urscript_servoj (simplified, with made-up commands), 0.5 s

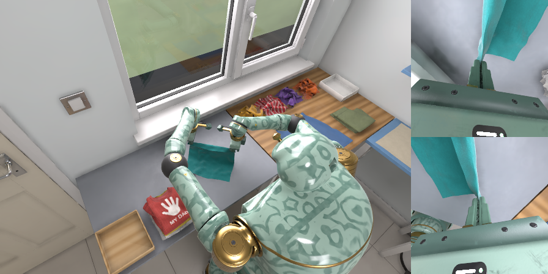R joints 75 29 -72 109 -160 131 161, 463 -117 123, 5 -6 -100, 70 -71 8, 2. L joints 98 5 -101 54 -113 91 66, 618 40 122, 5 -5 -100, -70 71 -7, 2. Torso joints 276. Base. Camera 32 397 1049, 49 -37 -79, -56 -83 5
right: servoj([1.3148, 0.5122, -1.2539, 1.8943, -2.7987, 2.2809, 2.8086])
right: rq_move(250)
left: servoj([1.7099, 0.0941, -1.7548, 0.9403, -1.9661, 1.5836, 1.1598])
left: rq_move(250)
set_torso([0.276])
set_base([0.000, 0.000, 0.0000])

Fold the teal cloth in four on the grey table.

right: servoj([1.3133, 0.5317, -1.3559, 1.8426, -2.8849, 2.1830, 2.8309])
right: rq_move(255)
left: servoj([1.6092, 0.0348, -1.6963, 0.8139, -1.9830, 1.3923, 1.1779])
left: rq_move(245)
set_base([0.000, 0.000, -0.0001])
